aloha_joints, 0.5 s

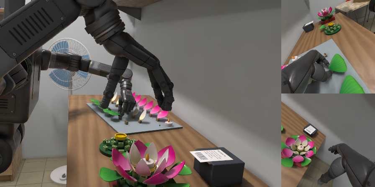R joints 128 100 -82 117 -87 94 -162, 329 -462 302, 0 0 -100, 100 0 0, 96, tips 15 -12 123, 21 106 124, 4 106 125, -13 107 122, -28 104 102. L joints 83 61 -90 76 127 -75 -67, 454 326 36, -25 -5 -97, -21 98 0, 1, tips 16 -34 124, 16 -57 124, 6 -44 64, -10 -41 57, -21 -41 52. Torso joints 245. Base. Camera 209 -941 425, 26 94 -21, 97 -25 6
[1.442, 1.071, -1.575, 1.332, 2.222, -1.312, -1.171, 0.01, 0.016, -0.034, 0.124, 0.016, -0.057, 0.124, 0.006, -0.044, 0.064, -0.010, -0.041, 0.057, -0.021, -0.041, 0.052, 2.242, 1.738, -1.432, 2.047, -1.524, 1.641, -2.831, 1.00, 0.015, -0.012, 0.123, 0.021, 0.106, 0.124, 0.004, 0.106, 0.125, -0.013, 0.107, 0.122, -0.028, 0.104, 0.102, 0.245, 0.000, 0.000, 0.000]

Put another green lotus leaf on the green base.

[1.475, 1.075, -1.600, 1.338, 2.234, -1.318, -1.164, 0.00, 0.016, -0.045, 0.121, 0.017, -0.048, 0.121, 0.006, -0.045, 0.064, -0.010, -0.041, 0.057, -0.022, -0.042, 0.051, 2.240, 1.740, -1.435, 2.049, -1.526, 1.638, -2.831, 1.00, 0.015, -0.012, 0.123, 0.021, 0.106, 0.124, 0.004, 0.106, 0.125, -0.013, 0.107, 0.122, -0.028, 0.104, 0.102, 0.246, 0.000, 0.000, 0.000]
